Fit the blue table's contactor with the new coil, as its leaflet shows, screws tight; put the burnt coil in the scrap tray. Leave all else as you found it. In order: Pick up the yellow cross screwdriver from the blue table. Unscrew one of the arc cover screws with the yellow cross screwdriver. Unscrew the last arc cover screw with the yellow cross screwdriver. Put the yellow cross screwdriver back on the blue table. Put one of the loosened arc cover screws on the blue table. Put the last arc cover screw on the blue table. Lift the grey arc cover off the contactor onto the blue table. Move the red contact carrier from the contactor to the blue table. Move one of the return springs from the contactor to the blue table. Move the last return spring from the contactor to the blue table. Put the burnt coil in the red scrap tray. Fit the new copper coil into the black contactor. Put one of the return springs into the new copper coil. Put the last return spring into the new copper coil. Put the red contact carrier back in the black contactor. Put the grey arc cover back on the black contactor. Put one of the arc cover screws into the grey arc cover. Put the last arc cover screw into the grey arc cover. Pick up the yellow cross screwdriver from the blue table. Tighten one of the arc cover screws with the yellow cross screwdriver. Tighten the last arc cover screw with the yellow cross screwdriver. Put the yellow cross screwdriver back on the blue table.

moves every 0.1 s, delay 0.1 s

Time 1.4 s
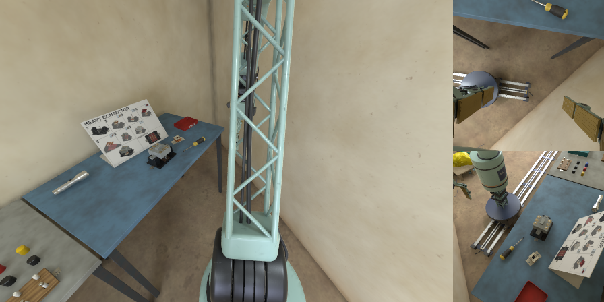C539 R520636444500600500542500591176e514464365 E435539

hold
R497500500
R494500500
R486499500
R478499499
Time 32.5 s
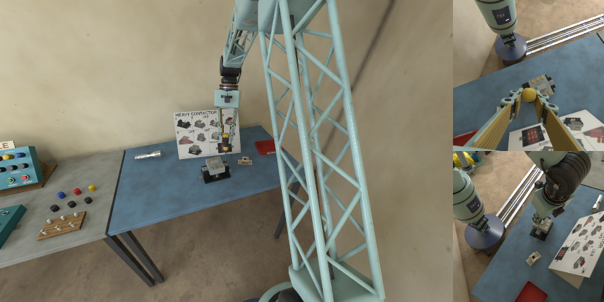C538 R499622433495596473403501522032e522477358 E480538

R502497498500515499500
R503495498500525499500
R503495497500534499500
R502497496500544500500
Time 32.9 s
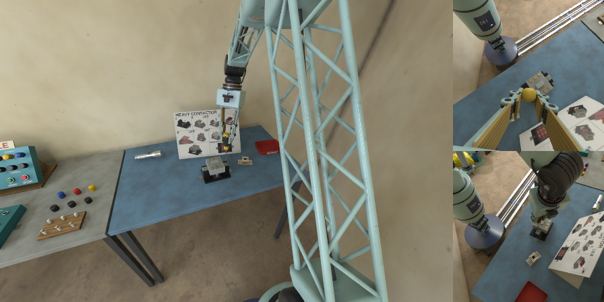C538 R500620432487596477417502556032e526474354 E480538

R502499496500550501500
R501499496500550501500
R500498496500548500500
R499499497501545500500
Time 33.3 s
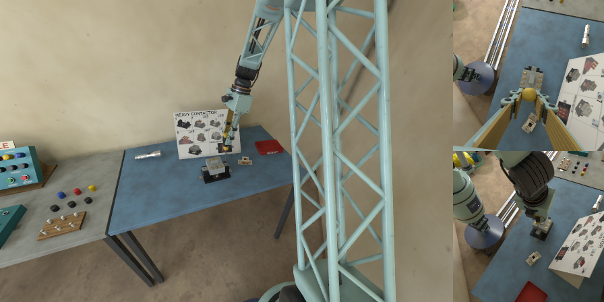C538 R500620430473596494487502599032e532467345 E480538

R499499497501543500500
R499499497500540500500
R499498498500537499500
R498499499500535499500
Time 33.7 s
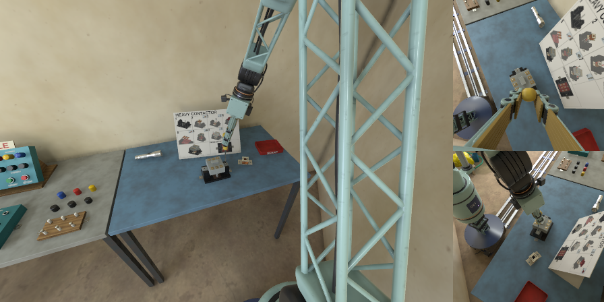C538 R500620429474596509540502592032e533460334 E480538

R498499499500532499500
R499500499500529500500
R498499499500527500500
R498500499500525499500
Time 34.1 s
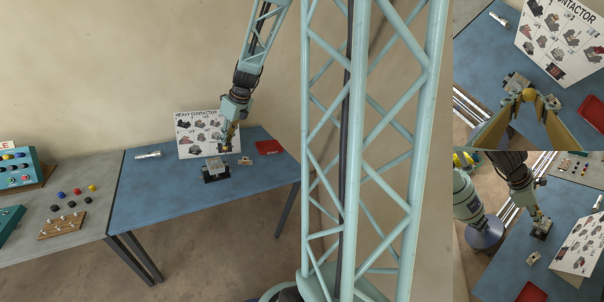C538 R499620429482596521580502560032e530458328 E480538

R499500499499524499500
R499499499500523500500
R499499500500523500500
R498500500500522500500
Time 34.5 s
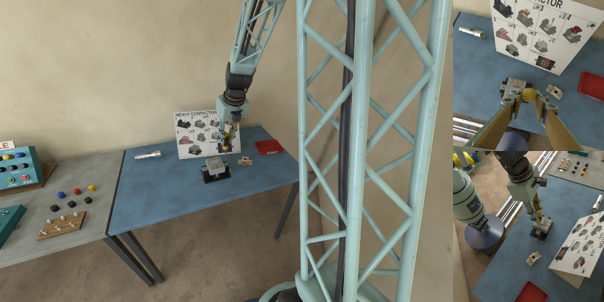C538 R498620429489596525595502532032e527457325 E480538

R498500500500522499500
R498499500500523499500
R498499500500523500500
R498501501500523500500
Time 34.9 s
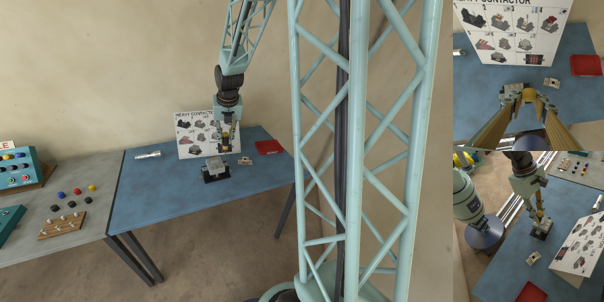C538 R497620429500596527600502494032e523457324 E480538

R498500501500523500500
R498500501500525499500
R498500500500526499500
R498500501500528500500
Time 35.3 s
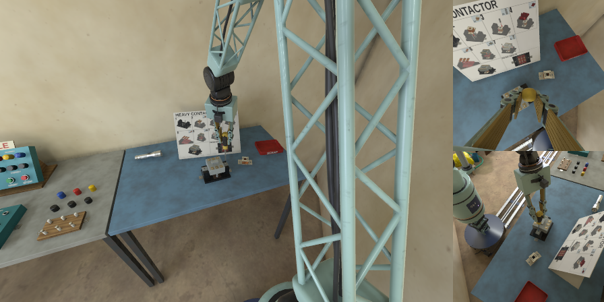C538 R497620429509596525592502461032e518458326 E480538

R498500502500530500500
R498500503500533499500
R499500503500536499500
R499501503500538500500
